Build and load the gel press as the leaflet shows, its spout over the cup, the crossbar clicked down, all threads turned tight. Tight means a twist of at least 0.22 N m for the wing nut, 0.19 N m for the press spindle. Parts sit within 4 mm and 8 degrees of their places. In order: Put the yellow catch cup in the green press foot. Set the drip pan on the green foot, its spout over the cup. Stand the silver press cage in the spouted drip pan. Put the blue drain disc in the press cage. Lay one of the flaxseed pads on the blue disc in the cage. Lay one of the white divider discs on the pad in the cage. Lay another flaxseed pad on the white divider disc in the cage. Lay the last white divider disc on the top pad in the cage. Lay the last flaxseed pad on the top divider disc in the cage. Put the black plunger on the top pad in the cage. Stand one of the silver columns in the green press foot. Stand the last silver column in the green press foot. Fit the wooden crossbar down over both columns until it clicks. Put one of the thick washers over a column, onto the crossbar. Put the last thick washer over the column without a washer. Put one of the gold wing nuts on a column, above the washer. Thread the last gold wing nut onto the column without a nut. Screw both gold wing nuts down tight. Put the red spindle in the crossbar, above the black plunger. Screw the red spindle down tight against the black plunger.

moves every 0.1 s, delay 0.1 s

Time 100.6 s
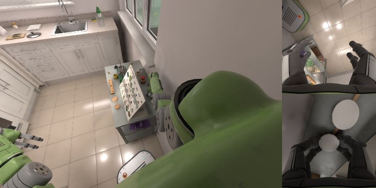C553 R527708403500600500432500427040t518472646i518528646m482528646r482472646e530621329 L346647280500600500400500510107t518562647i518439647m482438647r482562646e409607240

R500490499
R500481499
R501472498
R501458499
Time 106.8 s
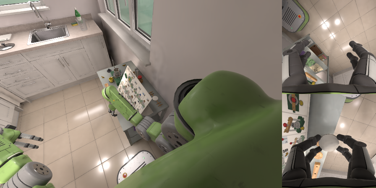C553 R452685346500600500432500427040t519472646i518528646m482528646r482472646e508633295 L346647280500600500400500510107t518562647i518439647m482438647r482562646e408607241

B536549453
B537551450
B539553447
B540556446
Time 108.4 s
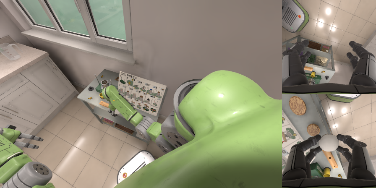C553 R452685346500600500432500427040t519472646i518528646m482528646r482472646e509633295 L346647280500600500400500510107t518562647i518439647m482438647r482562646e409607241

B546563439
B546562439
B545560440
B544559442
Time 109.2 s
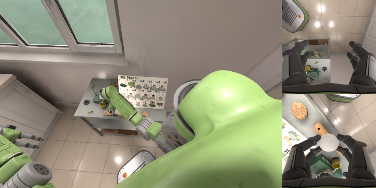C553 R453685346500600500432500427040t519472646i518528646m482528646r482472646e512633295 L346647280500600500400500510107t518562647i518439647m482438647r482562646e413607240

B536550451
B534547454
B532545457
B530542459
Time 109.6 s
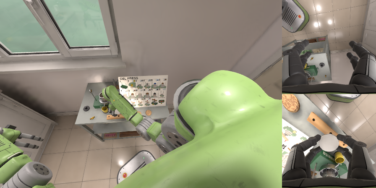C553 R453685346500600500432500427040t519472646i518528646m482528646r482472646e511633295 L347647280500600500400500510107t518562647i518439647m482438647r482562646e412607240

B528540462
B526536465
B523534468
B521530471
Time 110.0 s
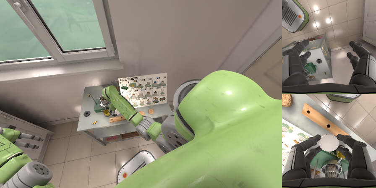C553 R453685346500600500432500427040t519472646i518528646m482528646r482472646e510633294 L347647280500600500400500510107t518562647i518439647m482438647r482562646e410607241

B518527474
B516523478
B513519481
B511516485
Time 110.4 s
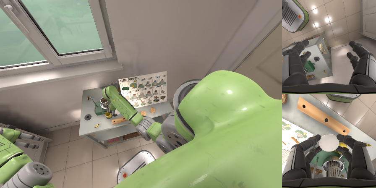C553 R453685346500600500432500427040t519472646i518528646m482528646r482472646e511633294 L347647280500600500400500510107t518562647i518439647m482438647r482562646e411607240

B508512488
B506509492
hold
hold
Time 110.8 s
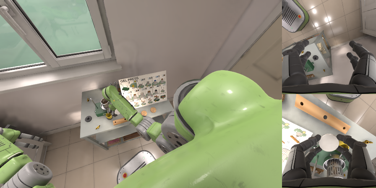C553 R453685346500600500432500427040t519472646i518528646m482528646r482472646e510633294 L347647280500600500400500510107t518562647i518439647m482438647r482562646e410607241

hold
hold
hold
hold
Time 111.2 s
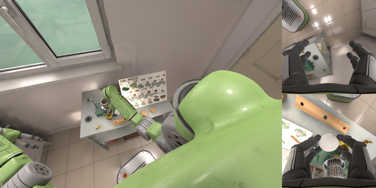C553 R452685346500600500432500427040t519472646i518528646m482528646r482472646e509633294 L346647280500600500400500510107t518562647i518439647m482438647r482562646e409607241

hold
R493493498
R484485497
R472475499
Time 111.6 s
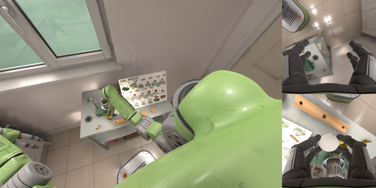C553 R449683345500600500432500427040t519472646i518528646m482528646r482472646e507632295 L346647280500600500400500510107t518562647i518439647m482438647r482562646e409607241

R464470502
R459471510
R459477519500499500500
R464486531
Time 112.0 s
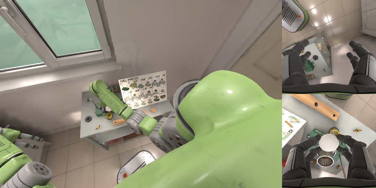C553 R431671351501600500432500426040t519472646i518528646m482528646r482472646e493623303 L346647280500600500400500510107t518562647i518439647m482438647r482562646e409607241

R472494539
R482499538
R491501531
R498501518
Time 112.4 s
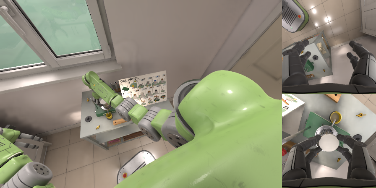C553 R424671363501600499432500426040t519472646i518528646m482528646r482472646e483612314 L346647280500600500400500510107t518562647i518439647m482438647r482562646e410607240

hold
hold
hold
hold
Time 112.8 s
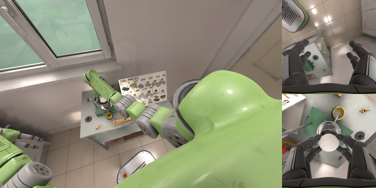C553 R424671365500600500432500426040t519472646i518528646m482528646r482472646e483611315 L346647280500600500400500510107t518562647i518439647m482438647r482562646e409607240

hold
R502501500
hold
R503500500
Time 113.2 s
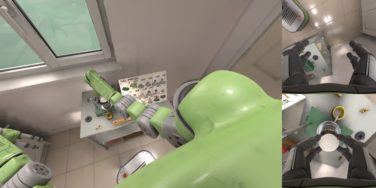C553 R424672365500600500432500426040t519472646i518528646m482528646r482472646e483611315 L346647280500600500400500510107t518562647i518439647m482438647r482562646e409607240

hold
hold
hold
R501502500
R501505500
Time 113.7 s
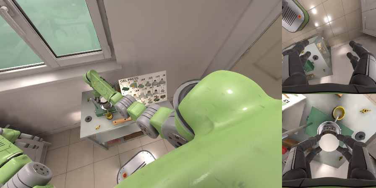C553 R424672365500600500432500426040t519472646i518528646m482528646r482472646e483612315 L346647280500600500400500510107t518562647i518439647m482438647r482562646e409607240

R501505499
R501504499
hold
R502500499
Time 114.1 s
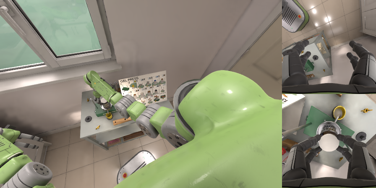C553 R424674365500600500432500426040t519472646i518528646m482528646r482472646e483612315 L346647280500600500400500510107t518562647i518439647m482438647r482562646e409607240

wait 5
R502499499
hold
hold
R501498499t500506498i500492498m500492498r500509498
Rt500502500i500497500m500497500r500503500
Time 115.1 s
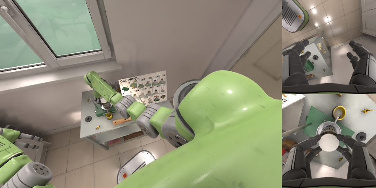C553 R424674365500600500432500426040t519472646i518528646m482529646r482472646e483612315 L346647280500600500400500510107t518562647i518439647m482438647r482562646e409607240

R502497500t500499500i500501500m500501500r500499500
Rt500498500i500501500m500501500r500499500
Rt500498500i500502500m500502500r500498500
Rt500498500i500502500m500502500r500498500
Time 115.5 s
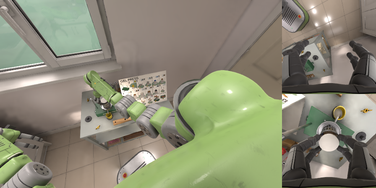C553 R424674365500600500432500426044t519470646i518530646m482531646r482470646e483612315 L346647280500600500400500510107t518562647i518439647m482438647r482562646e409607240

R501499499t500496500i500504500m500504500r500496500
Rt500497500m500503500
Ri500503500
Rt500499500
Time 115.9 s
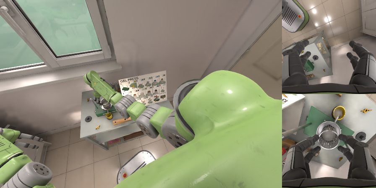C553 R424674365500600500432500426051t519466646i518534646m482534646r482466646e483612315 L346647280500600500400500510107t518562647i518439647m482438647r482562646e409607240

R502493499t500496500i500504500m500504500r500496500
R502482499
R505467499
R511455499500499500500i500502500
R524455499
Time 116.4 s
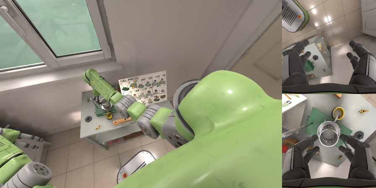C553 R425662365500600500433500426058t519463646i518537646m482537646r482463646e484610315 L346647280500600500400500510107t518562647i518439647m482438647r482562646e410607240

R540466498500498500500
R553482498
R559496498499497499500
R559509497499497499500
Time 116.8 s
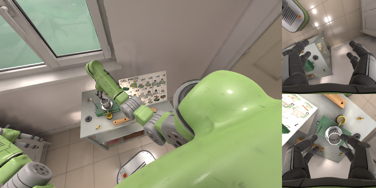C553 R441653365499600501434500425059t519463646i518538646m482537646r482463646e496613311 L346647280500600500400500510107t518562647i518439647m482438647r482562646e409607240

R557519497
R555525498500498499500
R555527498500497499500
R554527497
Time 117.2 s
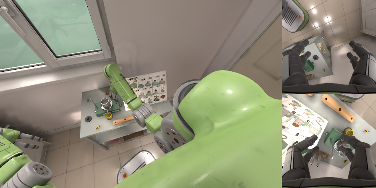C553 R463661364499600501437500422059t519463646i518538646m482537646r482463646e510622304 L346647280500600500400500510107t518562647i518439647m482438647r482562646e409607241

R554527497499498499500
R553528497499498499500
R552529498500498499500
R551530498500498499500
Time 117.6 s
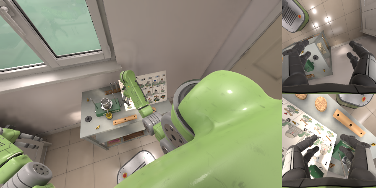C553 R487674363500600500440500420059t519463646i518538646m482537646r482463646e521629296 L346647280500600500400500510107t518562647i518439647m482438647r482562646e409607241

R551530497500498500500
R551530497500498500500
R550531497501498499500
R550531497501498499500
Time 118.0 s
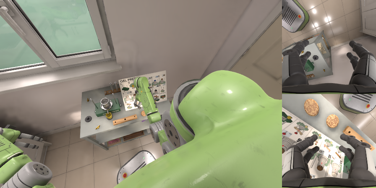C553 R508686362499600500442500418059t519463646i518538646m482537646r482463646e528634288 L346647280500600500400500510107t518562647i518439647m482438647r482562646e409607241

R549531497500498499500
R545527498500498500500
R537522498
R525515498501499499500
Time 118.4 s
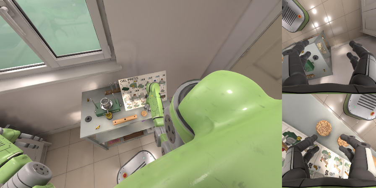C553 R526698361499600500445499417059t519463646i518538646m482537646r482463646e531637285 L346647280500600500400500510107t518562647i518439647m482438647r482562646e409607241

R511507499
R503501499
hold
hold
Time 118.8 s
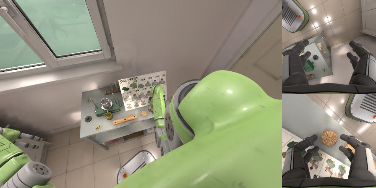C553 R529700361500600500445500417059t519463646i518538646m482537646r482463646e532637284 L346647280500600500400500510107t518562647i518439647m482438647r482562646e409607241

hold
hold
R500500500
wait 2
R500499499
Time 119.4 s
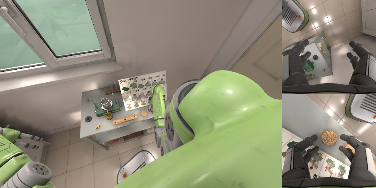C553 R528700361500600500445500417059t519463646i518538646m482537646r482463646e532637284 L346647280500600500400500510107t518562647i518439647m482438647r482562646e409607241

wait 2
R501504499
R500508499
R500512499
R500514500
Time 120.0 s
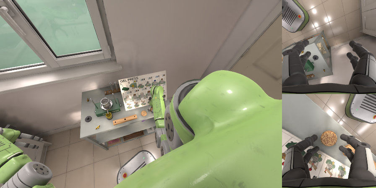C553 R528703361500600500445500417059t519463646i518538646m482537646r482463646e532638284 L346647280500600500400500510107t518562647i518439647m482438647r482562646e409607241

R501513500
R501510499
R501505499
hold
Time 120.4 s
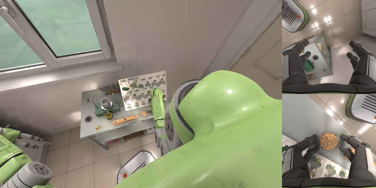C553 R528707361500600500445500417059t519463646i518538646m482537646r482463646e532639284 L346647280500600500400500510107t518562647i518439647m482438647r482562646e409607241

hold
hold
R500500499t499505500i500495500m500495500r500505500
R500501499t499511500i500489500m500489500r500511500
Rt500512500i500488500m500488500r500512500
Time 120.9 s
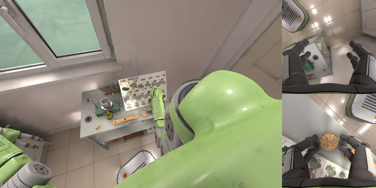C553 R528707361500600500445500417046t518470646i518531646m482531646r482469646e532639284 L346647280500600500400500510107t518562647i518439647m482438647r482562646e409607241

R501501500t500507500i500493500m500493500r500507500
Ri500495499m500495499r500505499
Rt500505499i500490498m500490498r500508498
Rt500508498i500487497m500487497r500512497
Rr500511497
R501498499
R500489499
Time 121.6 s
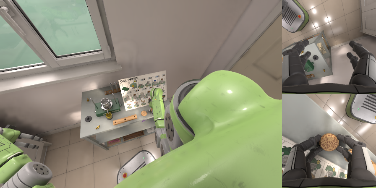C553 R528708361500600500445500417039t519473646i518528646m482527646r482473646e532639284 L346647280500600500400500510107t518562647i518439647m482438647r482562646e409607241

R497477499
R487464498
R475458496
R462461495
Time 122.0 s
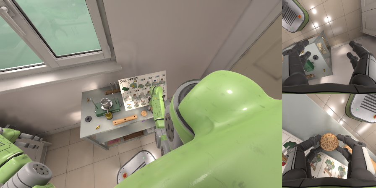C553 R525697361500600501445501417039t519473646i518528646m482527646r482473646e531637283 L346647280500600500400500510107t518562647i518439647m482438647r482562646e409607241

R453468494e493489506 Le499501501
R448474493
R447475494499500501500
R448476494
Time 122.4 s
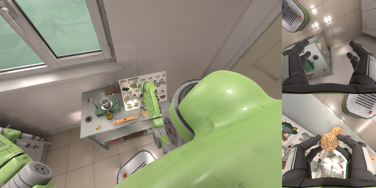C553 R506685358501600501445501417039t519473646i518528646m482527646r482473646e528634286 L346648280500600500400500510107t518562647i518439647m482438647r482562646e409608241

R448475494
R447476495
R448476496
R448475496t500507498i500490498m500490498r500509498
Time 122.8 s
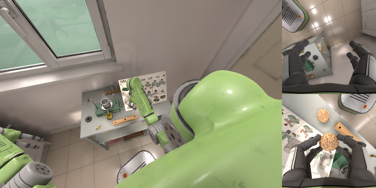C553 R481674356501600500445500417039t519473646i518528646m482527646r482473646e520630292 L346648280500600500400500510107t518562647i518439647m482438647r482562646e409608241

R448475496t500506498i500492498m500492498r500508498
R448475498i500491498m500491498
R448475499i500490497m500490497r500509498
R448476500t500508498i500489497m500489497r500510498
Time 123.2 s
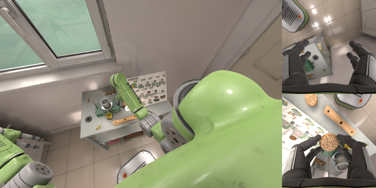C553 R460664355501600500445500417039t519473646i518528646m482527646r482473646e509624300 L346648280500600500400500510107t518562647i518439647m482438647r482562646e409608241

R448479501
R447488505
R447499508r501511497
R451514513
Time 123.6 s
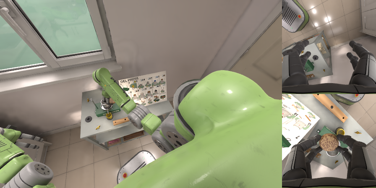C553 R440659357501600500445500417039t519473646i518527646m482527646r482473646e493617308 L346648280500600500400500510107t518562647i518439647m482438647r482562646e409608241

R459526517
R473529519
R485525517
R496515511
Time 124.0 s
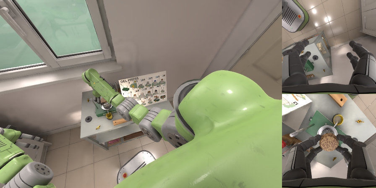C553 R424670364501600499445500417039t519473646i518527646m482527646r482473646e483612314 L347648280500600500400500510107t518562647i518439647m482438647r482562646e410608240

R501506504
hold
hold
hold
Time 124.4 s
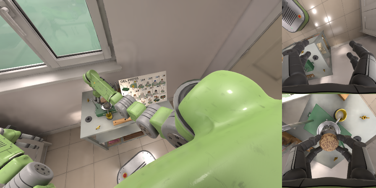C553 R424672365500600500445500417039t519473646i518527646m482527646r482473646e483612315 L346648280500600500400500510107t518562647i518439647m482438647r482562646e409608240

hold
R503500500
R503500500
R503500500
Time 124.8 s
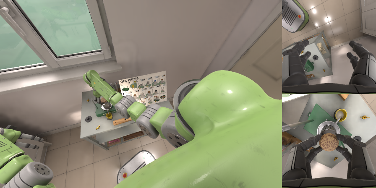C553 R424672365500600500445500417039t519473646i518527646m482527646r482473646e483612315 L346648280500600500400500510107t518562647i518439647m482438647r482562646e409608240

hold
hold
hold
R501503500e498505502
R501506500
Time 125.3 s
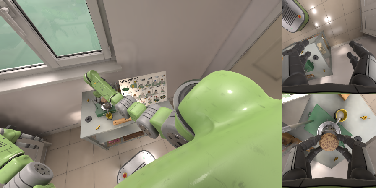C553 R424672365500600500445500417039t519473646i518527646m482527646r482473646e483613315 L346648280500600500400500510107t518562647i518439647m482438647r482562646e409608241

R501507499
R500503500
R502503499
hold
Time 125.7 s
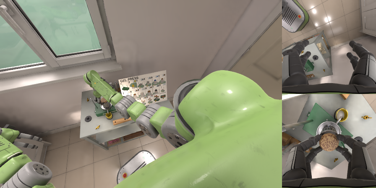C553 R424673365500600500445500417039t519473646i518527646m482527646r482473646e483613315 L346646280500600500400500510107t518562647i518439647m482438647r482562646e409607240

Rt499508498i501489497m501489497r501511497
Ri501489497m501489497r501511497
Ri501489497m501489497r501511497
R501499500i501489497m501489497r501510497
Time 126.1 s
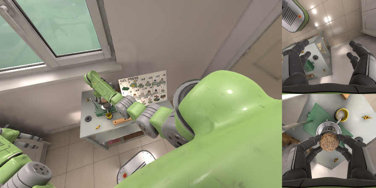C553 R424673365500600500445500417039t518473646i518527646m482527646r482473646e483613315 L346646280500600500400500510107t518562647i518439647m482438647r482562646e409607241

Rt500504499i501495499m501494499r501505499
Rt501500500i500500501m500499500r500500501
R502498499t500499500i500501500m500501500r500499500
R502497499t500499500i500502500m500502500r500499500
Rt499498500i500502500m500502500r500498500
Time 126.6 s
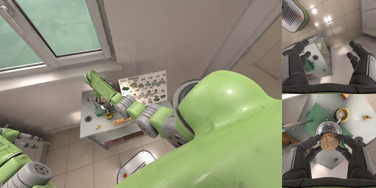C553 R424673365500600500445500417042t519471646i518529647m482528646r482471647e483613315 L346646280500600500400500510107t518562647i518439647m482438647r482562646e409607241

Rt500497500i500503500m500503500r500497500
Rt500494500i500505500m500506500r500494500
Rt500496500m500505500r500495500
Rt500497500
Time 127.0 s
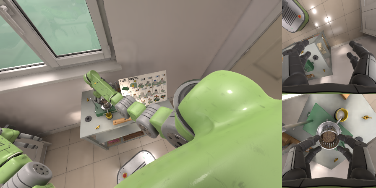C553 R424673365500600500445500417050t518467646i518533647m482533646r482467647e483613315 L346646280500600500400500510107t518562647i518439647m482438647r482562646e409607241

hold
Ri500501500
R501498499
hold
hold
